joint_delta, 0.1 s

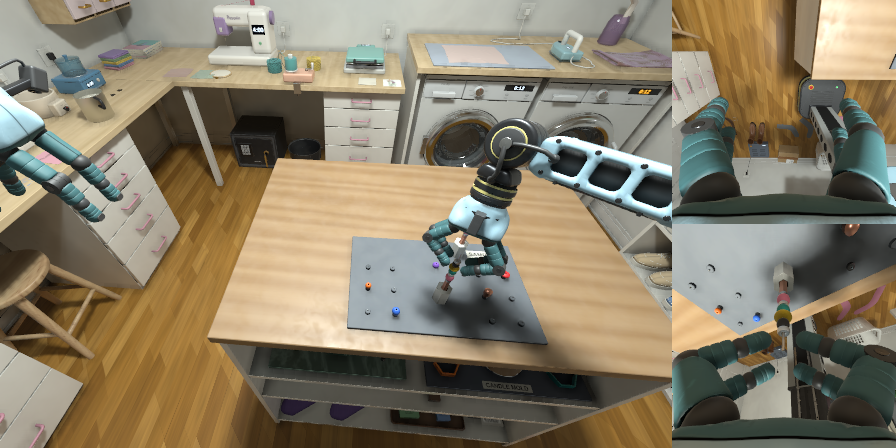R joints 96 44 -99 90 -64 91 -15, 449 -170 139, -33 19 -93, -50 -86 0, 20, tips 19 -18 109, 19 18 109, -19 17 109, -19 -17 109. L joints 3 116 18 108 122 -100 114, 375 381 323, 0 0 -100, 0 -100 0, 112, tips 19 66 131, 19 -66 131, -19 -66 131, -19 66 131. Torso joints 719. Base. Camera 134 8 561, 69 6 -72, 9 -100 0

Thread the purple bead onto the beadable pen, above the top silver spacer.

R502500501500501502501501t500500500i500501500m500501501r500499500 B500500500
